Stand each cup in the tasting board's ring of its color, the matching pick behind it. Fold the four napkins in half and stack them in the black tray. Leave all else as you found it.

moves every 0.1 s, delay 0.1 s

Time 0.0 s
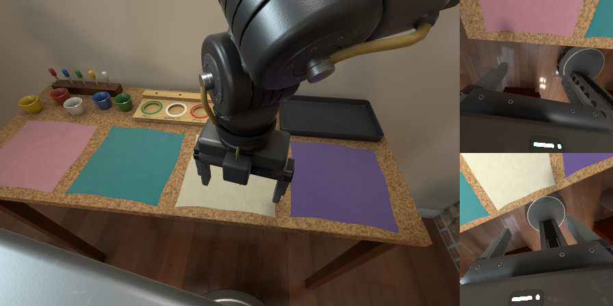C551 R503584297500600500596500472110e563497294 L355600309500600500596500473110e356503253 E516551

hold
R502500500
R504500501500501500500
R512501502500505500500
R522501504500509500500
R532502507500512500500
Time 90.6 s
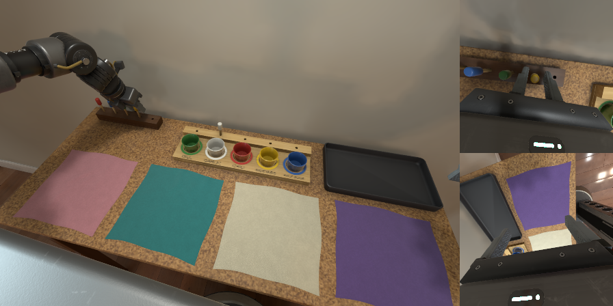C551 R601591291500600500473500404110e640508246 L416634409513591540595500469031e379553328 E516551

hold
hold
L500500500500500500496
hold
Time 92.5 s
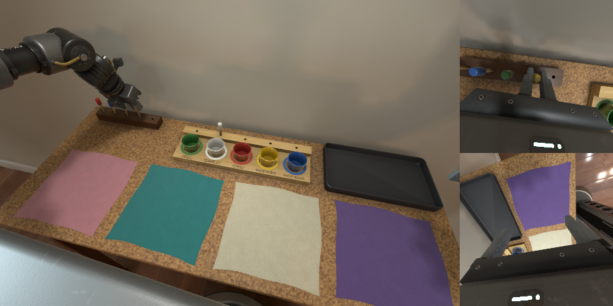C551 R601591291500600500473500404110e641508246 L416630409513591540595500469014e379551328 E516551

L501479499
L505476498
L511473495e500484499
L522474488
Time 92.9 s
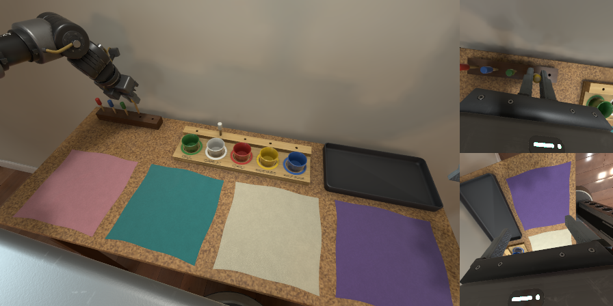C551 R601591291500600500473500404110e641508246 L417622408514591540595500469014e378548327 E516551

L533477483
L538480480
L539481481
L540483482500501500500
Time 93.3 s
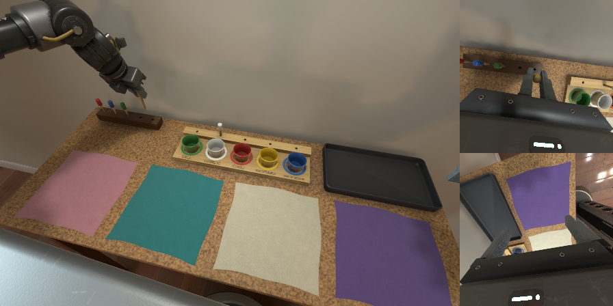C551 R601592291500600500473500404110e641508247 L426614403513590541595500469014e380543328 E516551

L542486483500502500500e516490510
L544492486500504500500e520490512
L546497488499505500500
L547500489499506500500
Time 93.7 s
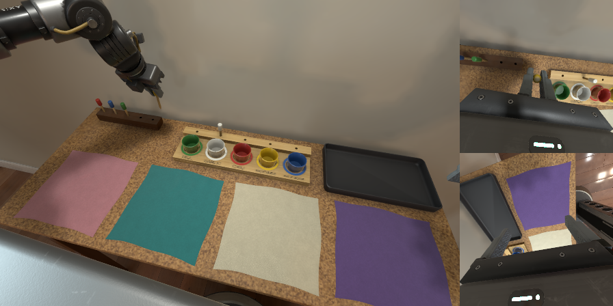C551 R601592291500600500473500404110e641508247 L444607395514590541594500466014e386539332 E516551

L547500489500506500500
L547499489500506500500
L547499489500506500500e530495513
L546500489500506500500e531495512
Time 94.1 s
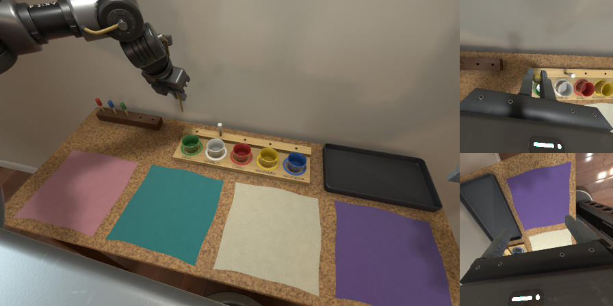C551 R601592291500600500473500404110e641508246 L464607391517591539591500459014e398538338 E516551

L547500489500506499500e534497512
L547499489500506499500e536497511
L547499489500505500500
L547499489500506500500
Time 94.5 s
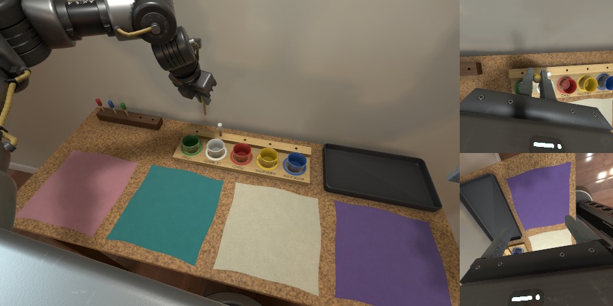C551 R601592291500600500473500404110e641508247 L482607386521591537587500451014e411537343 E516551

L547499489500506500500
L547500489500506500500
L547500489500505500500
L546500489500505499500e539498502
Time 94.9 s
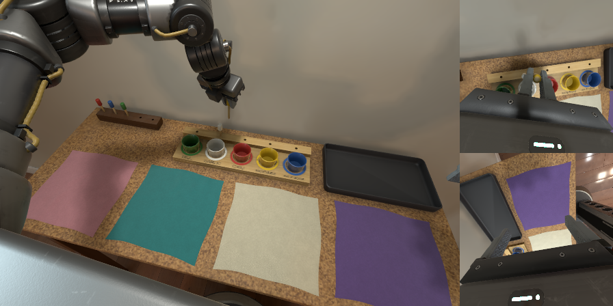C551 R601592291500600500473500404110e641508247 L502607382523591535583500445014e427536346 E516551

L546499489501506499500e539496500
L546499489501506500500
L547500488500506500500
L541505490500505500500
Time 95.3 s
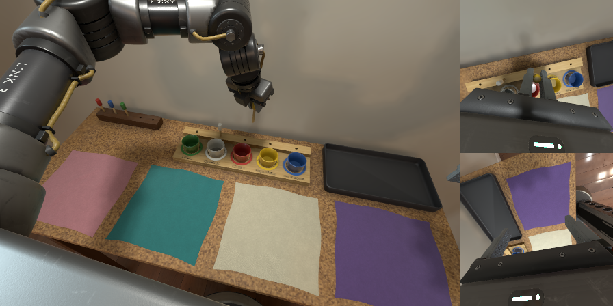C551 R601592291500600500473500404110e641508247 L520607377526590534579500438014e443535346 E516551

L532511492500504500500
L517522496
L506531498500501499500
L500535500e500520502
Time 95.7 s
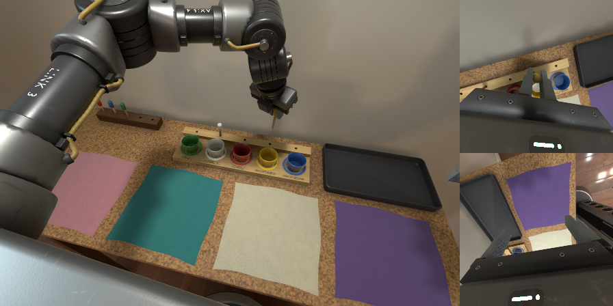C551 R601592291500600500473500404110e640508247 L533611374527591532575501434014e455539345 E516551

L499532500e501519502
L499524500e500514501
L500516499e502511501
L500509499
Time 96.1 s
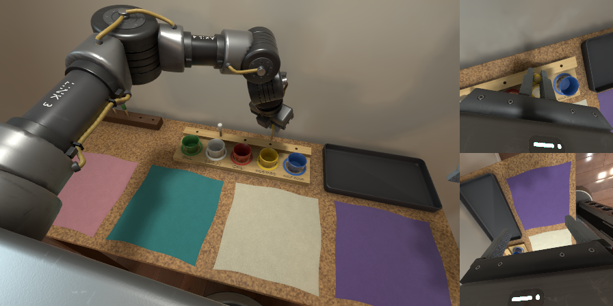C551 R601592291500600500473500404110e641508246 L534624374528591532575500434014e456547345 E516551

L500502500
hold
hold
hold
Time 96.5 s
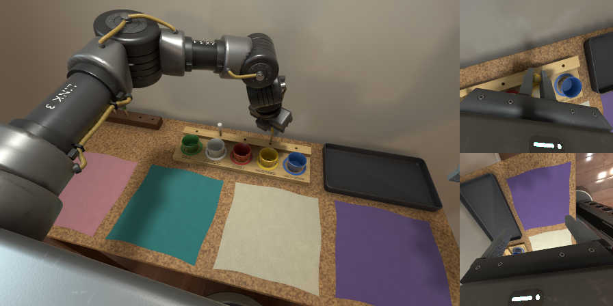C551 R601592291500600500473500404110e641508246 L534626374528590532575500434014e456548346 E516551

L500500499
L500501499
L500504499
L500507499
L500509499
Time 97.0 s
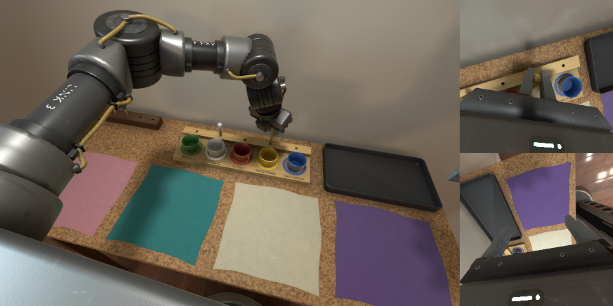C551 R601592291500600500473500404110e641508246 L534627374528590532575500434014e456548346 E516551

L500509500
L500509500
L500509500
L500507500
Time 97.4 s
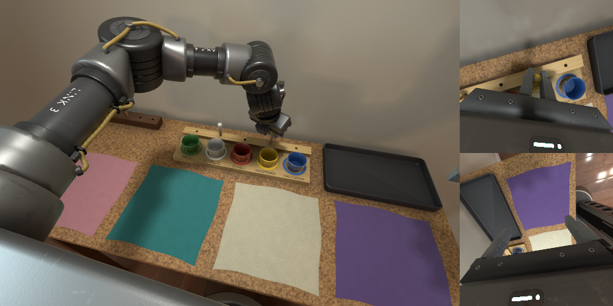C551 R601592291500600500473500404110e641508246 L534630374528591532575500434014e456551346 E516551

L500505500
hold
hold
hold
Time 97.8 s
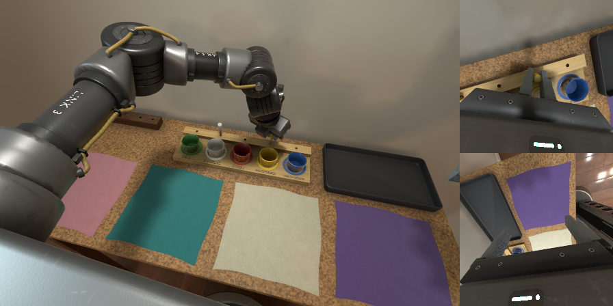C551 R601592291500600500473500404110e641508246 L534633374528590532575500434014e456552346 E516551

hold
hold
L499500499
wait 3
L500500500500500500517
hold
hold
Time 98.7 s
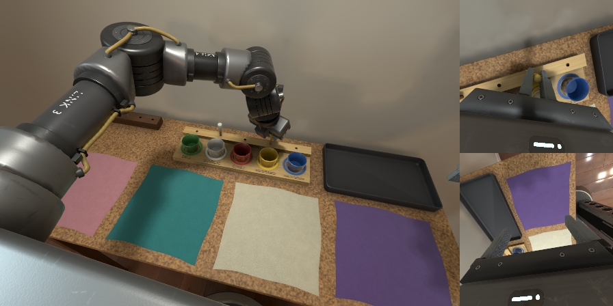C551 R601592291500600500473500404110e641508246 L534633373528590532575500434014e456553346 E516551

hold
hold
hold
hold
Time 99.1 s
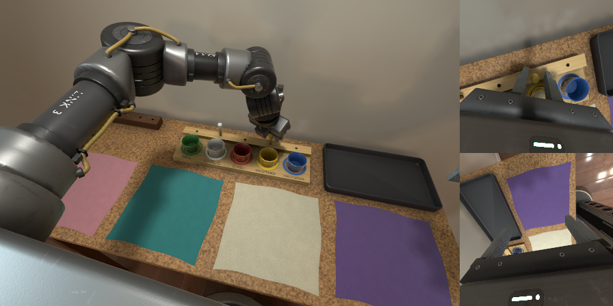C551 R601592291500600500473500404110e641508246 L534633374528590532575500434031e456553346 E516551

hold
L500492499
L500483499
L500474500
L497470501
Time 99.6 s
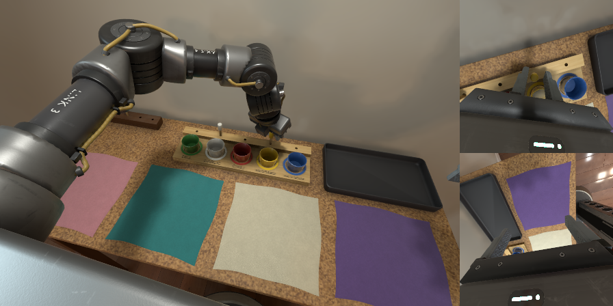C551 R601592291500600500473500404110e641508246 L534630373528590532575500434031e455551346 E516551

L486476504500499500500e487480501
L473485508500497501500e477485502
L461494511500496500500
L454498513500496500500
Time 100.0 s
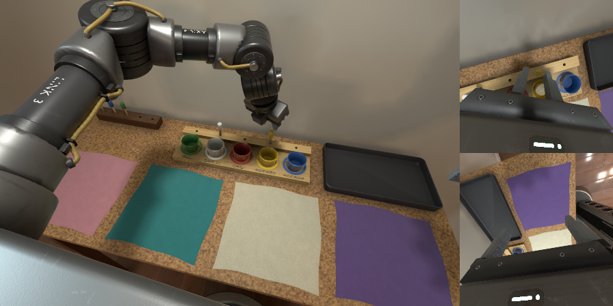C551 R601592291500600500473500404110e640508246 L530620374528590532576500434031e450543346 E516551

L451500514500496500500
L452500514500496500500
L453500513500496500500e458497498
L453500513499496500500
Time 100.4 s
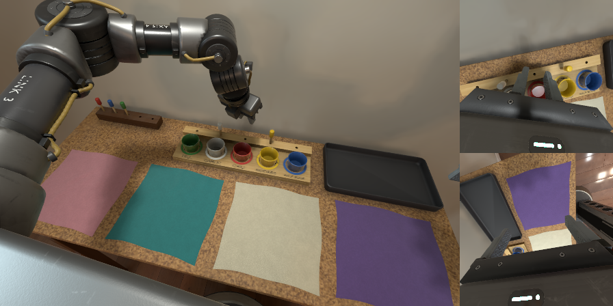C551 R601591291500600500473500404110e641508246 L510619380526590534580500440031e434543347 E516551

L452500514499496500500
L451501514500495500500
L451500514500495500500
L452500513500496501500
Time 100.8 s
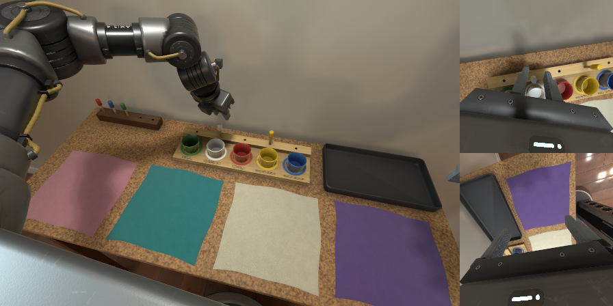C551 R601592291500600500473500404110e641508246 L491620386524590535583500444031e417544345 E516551

L452500513500496501500e466499489
L453500513500496500500e467499488
L453500514500496500500e468499487
L453500514500496500500
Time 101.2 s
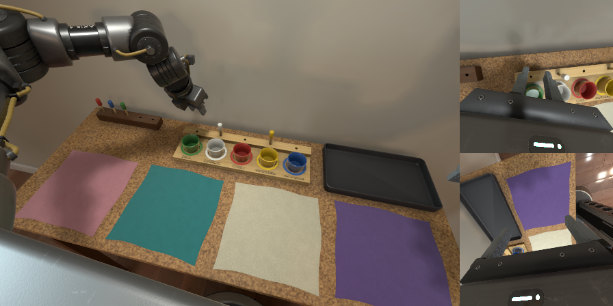C551 R601592291500600500472500404110e641508246 L474620391521591536586500449031e402544341 E516551

L452500513500495500500
L452500513500495500500
L453500513500496500500
L453500513500496500500
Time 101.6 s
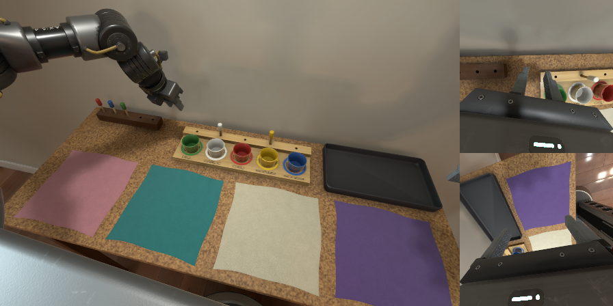C551 R601592291500600500473500404110e641508246 L452620397519591538589500455031e391545335 E516551

L453500514500496500500e480500487
L452500514500496500500e483497488
L452500514500495500500
L452500513501495500500
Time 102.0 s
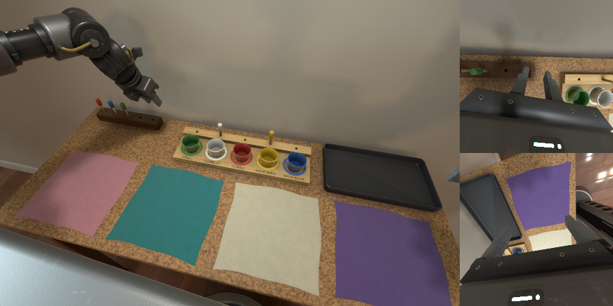C551 R601592291500600500473500404110e641508246 L433620403517591538591500460031e382545330 E516551

L453499513501496500500
L453500513500496501500
L456502512500496501500
L464506510500497500500
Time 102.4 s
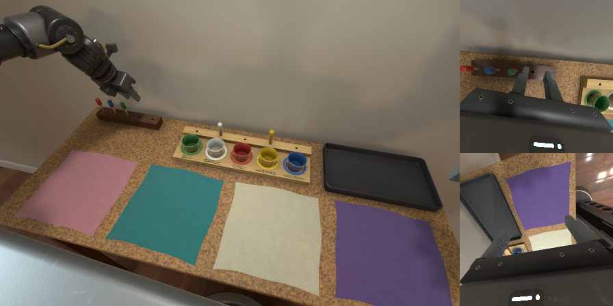C551 R601592291500600500473500404110e641508246 L413620409515590540594500465031e377546326 E516551

L478513506500498500500
L491520503
L499524501
L500524500e502508502
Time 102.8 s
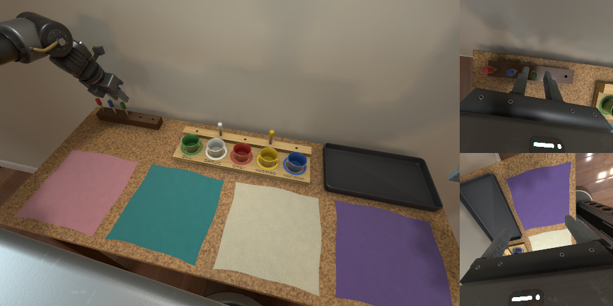C551 R601592291500600500473500404110e641508246 L403625411514591540595499468031e376549326 E516551

L500520500
L500515500
L500508499
hold
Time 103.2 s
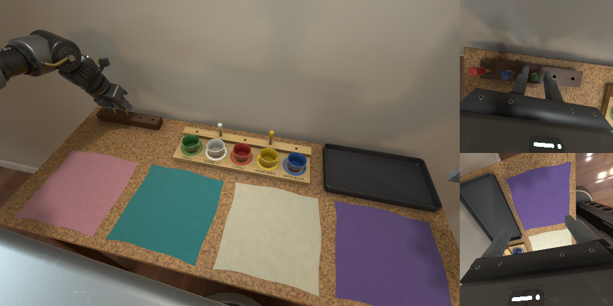C551 R601592291500600500473500404110e641508246 L403634411514591540595500468031e377553327 E516551

L501500500
hold
hold
hold
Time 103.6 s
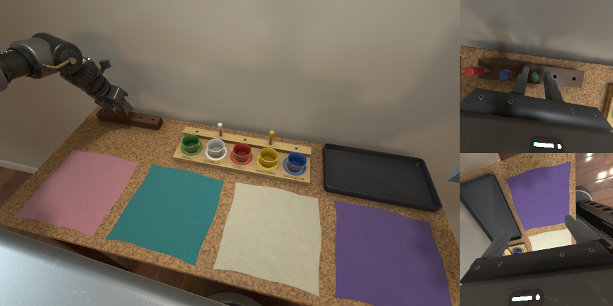C551 R601592291500600500473500404110e641508246 L403634411514591540595500468031e377553327 E516551

hold
L500499500
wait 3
L500500500500500500496
hold
hold
L500500500500500500496
hold
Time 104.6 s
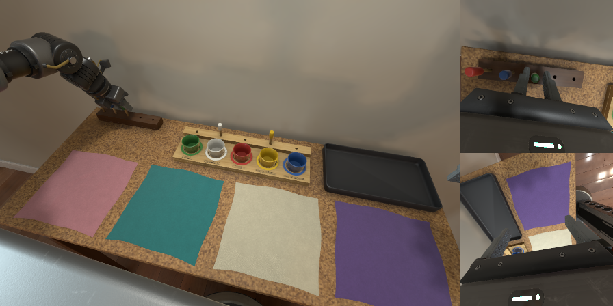C551 R601592291500600500473500404110e641508246 L403634411514591540595500468027e377553327 E516551

L500500500500500500496
hold
L500499500500500500496
hold
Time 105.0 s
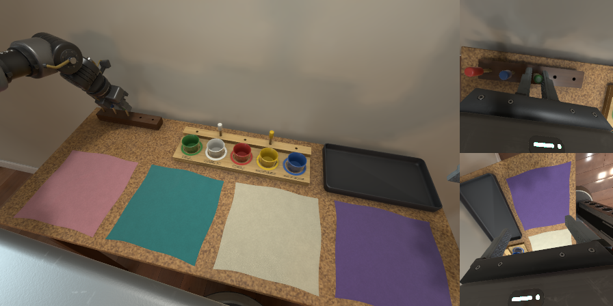C551 R601592291500600500473500404110e641508246 L403634412514591540595500468019e377553327 E516551

L500500500500500500496
L500500500
hold
hold
L500500500500500500496
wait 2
L500496500
L500491500
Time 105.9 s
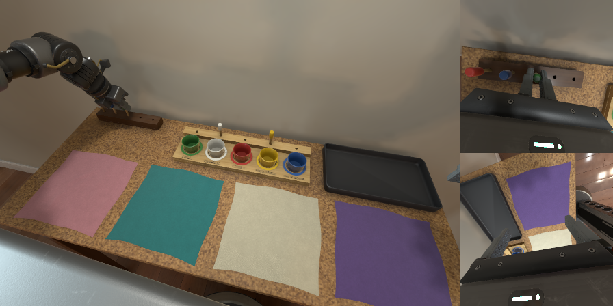C551 R601592291500600500473500404110e641508246 L403634412514591540595500468014e377553327 E516551

L500485500
L500482499
L501481499
L501480499
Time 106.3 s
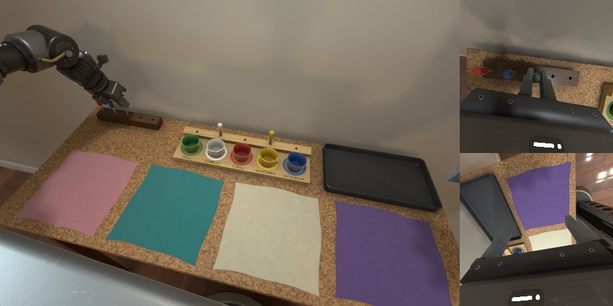C551 R601592291500600500473500404110e641508246 L403629412514591540595500468014e377551326 E516551

L505478498
L512476497
L525484492500502500500
L538493488500503500500e504495503
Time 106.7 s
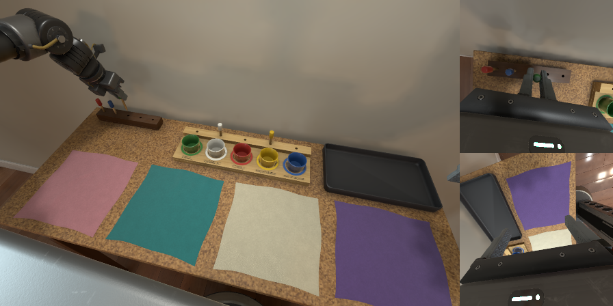C551 R601592291500600500473500404110e641508246 L405622411514591540595500468014e376547326 E516551

L544500485500503500500e506497505
L546500485500504500500e509497507
L546500485500504500500e511497508
L546500485500503500500
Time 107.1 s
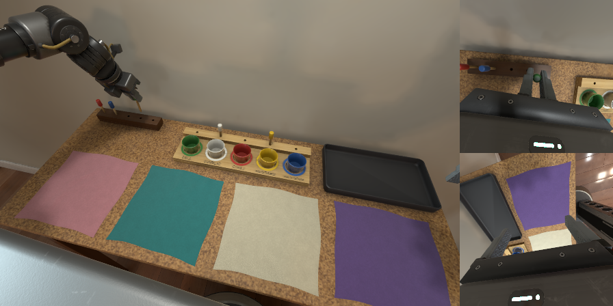C551 R601593291500600500473500404110e641509247 L422619405515590540593500464014e378546327 E516551

L546499485500503500500
L546500484499504500500
L546500485499504499500
L545500485500504500500
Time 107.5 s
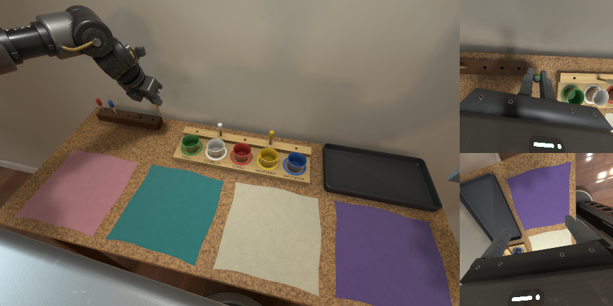C551 R601592291500600500473500404110e641508247 L441619399517590539592501460014e384545332 E516551

L545500485500503500500e523496513
L546499485500503500500e527494514
L545500485500504500500
L540502486500504500500
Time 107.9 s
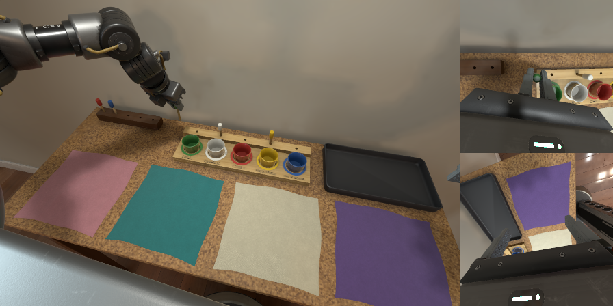C551 R601592291500600500473500404110e641508246 L459618393519590538590500456014e394544337 E516551

L526510491
L512517496
L503518499
L500514500
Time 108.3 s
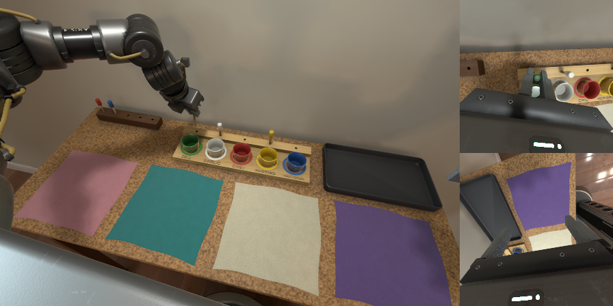C551 R601592291500600500473500404110e640508246 L470622389520591537588500453014e401546341 E516551

L500508500
hold
hold
hold
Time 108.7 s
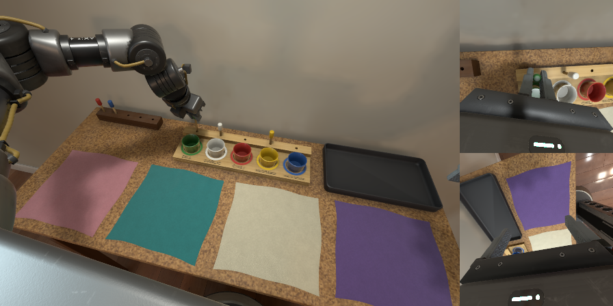C551 R601592291500600500473500404110e641508246 L471626389520590538588500452014e402548341 E516551

hold
L499501500
L499503500
L500506500
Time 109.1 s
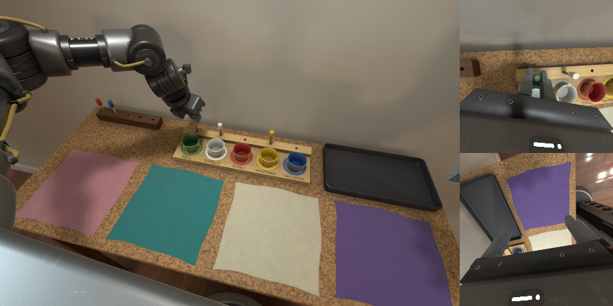C551 R601592291500600500473500404110e641508246 L471626389520590538588500452014e402548341 E516551

L500507499
L500508499
L500508500
L500509500
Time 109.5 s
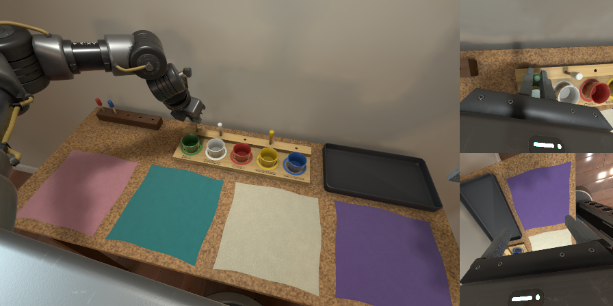C551 R601592291500600500473500404110e641508246 L471629389520591538588500453014e402550341 E516551

L500509500
L500508500
L500505500
hold
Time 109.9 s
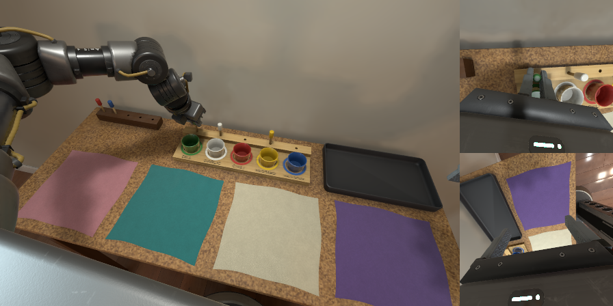C551 R601592291500600500473500404110e641508246 L471632389520591537588500453014e402552341 E516551

hold
L500500500
hold
hold
L500500500500500500517
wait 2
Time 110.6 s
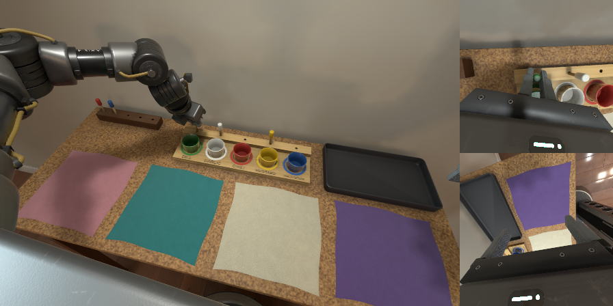C551 R601592291500600500473500404110e641508246 L471633389520591537588500452019e402552341 E516551

hold
hold
hold
L500492499e500493501
L500484499e500486500
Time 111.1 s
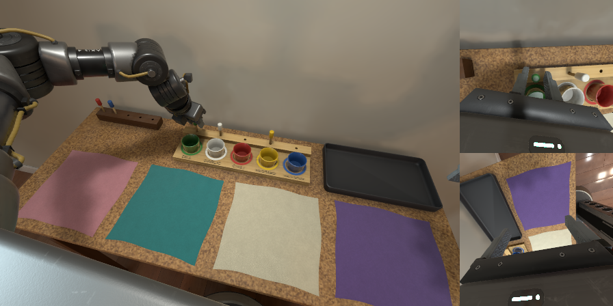C551 R601592291500600500473500404110e641508246 L471633389520591538588500452031e402552341 E516551

L500474500
L498471500
L487475504500499500500
L474484508500498500500
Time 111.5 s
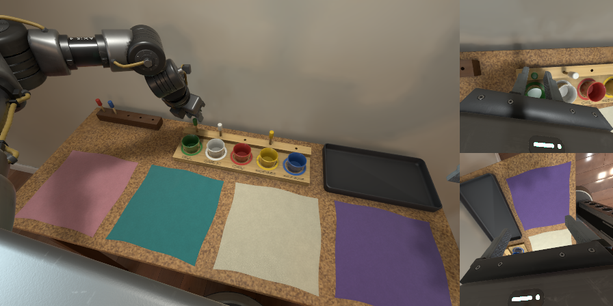C551 R601592291500600500473500404110e641508247 L470624389520590538588500452031e402547341 E516551

L463494512499498500500
L456498514500497500500
L454500514500497500500
L454500514500497500500e476499486
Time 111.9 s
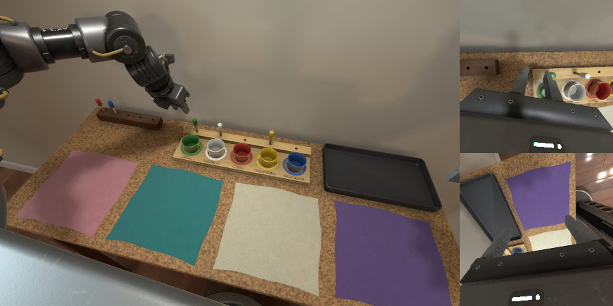C551 R601592291500600500473500404110e641508246 L457620393519591538589500455031e393545337 E516551

L454499515500497500500
L453499515500497500500
L453500515500497500500
L453501514500497500500
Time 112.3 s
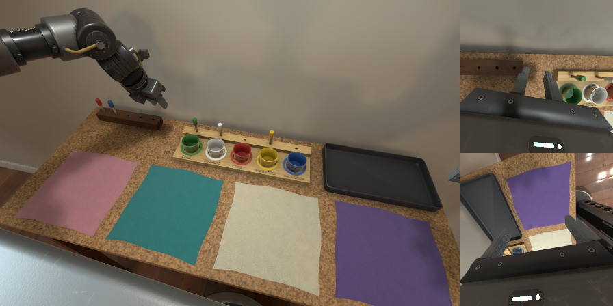C551 R601592291500600500473500404110e640508246 L438620400517591538591500459031e383545331 E516551

L453501514501497500500
L454500514501497500500e489498491
L454499514500497500500
L453499515500497500500
